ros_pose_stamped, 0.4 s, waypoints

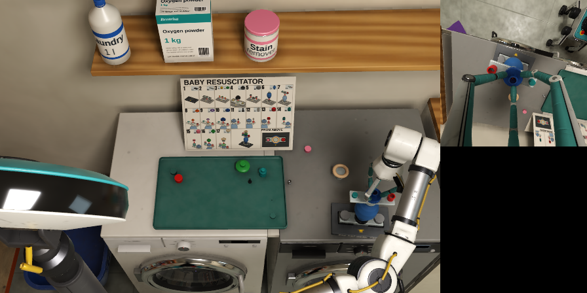R 488 -666 229, 0 1 -100, 24 97 1, 34, tips 0 -23 199, 20 12 200, -21 12 200. Base. Camera -194 -260 1564, 54 5 -84, 4 -100 -4
pose: {position: {x: 0.4875, y: -0.6664, z: 0.2293}, orientation: {x: -0.122, y: -0.992, z: -0.003, w: 0.001}}
gripper: {position: 0.0343}
thumb: {thumb_x: 0.0000, thumb_y: -0.0234, thumb_z: 0.1993}
index: {index_x: 0.0204, index_y: 0.0119, index_z: 0.1996}
middle: {middle_x: -0.0206, middle_y: 0.0117, middle_z: 0.1997}
base: {forward: 0.0000, left: 0.0000, turn_left: 0.000}

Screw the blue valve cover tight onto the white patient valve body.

pose: {position: {x: 0.4879, y: -0.6666, z: 0.2290}, orientation: {x: 0.406, y: -0.914, z: -0.002, w: 0.000}}
gripper: {position: 0.0344}
thumb: {thumb_x: 0.0000, thumb_y: -0.0226, thumb_z: 0.1995}
index: {index_x: 0.0205, index_y: 0.0119, index_z: 0.1996}
middle: {middle_x: -0.0207, middle_y: 0.0117, middle_z: 0.1997}
